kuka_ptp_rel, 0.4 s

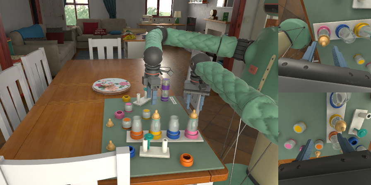R joints 99 28 -95 104 -83 86 -108, 733 17 972, 0 1 -100, -7 100 1, 69. L joints 85 44 -80 133 -89 97 152, 546 100 955, 0 0 -100, 90 -44 0, 46. Torso joints 588. Base. Camera 958 870 1393, -17 -90 -40, -98 18 1

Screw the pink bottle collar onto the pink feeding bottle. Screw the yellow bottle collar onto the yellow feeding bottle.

R: PTP_REL {A1 -1.10, A2 7.54, A3 -1.73, A4 1.39, A5 -1.84, A6 -1.14, A7 -6.17}
L: PTP_REL {A1 0.80, A2 -5.69, A3 0.19, A4 -8.25, A5 -0.18, A6 0.68, A7 -2.55}
L: GRIP(64.4)
